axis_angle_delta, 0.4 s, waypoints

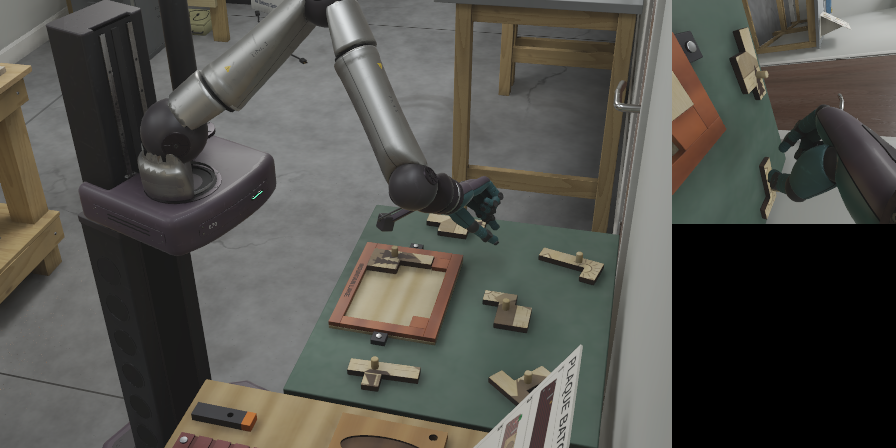R 551 255 74, 58 32 -75, -43 90 6, 13, tips 15 27 124, 15 67 126, 7 43 74, -10 40 66, -21 39 59. Base. Camera 1142 -951 982, -51 66 -55, 81 59 -5

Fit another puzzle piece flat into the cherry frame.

position: 11.7 6.8 -1.3; rotation: 0.00 -0.08 -1.00 10.0; thumb: 0.0 0.1 0.0; index: 0.0 0.0 0.0; middle: 0.0 0.0 0.0; ring: 0.0 0.0 -0.1; little: 0.0 0.0 0.0
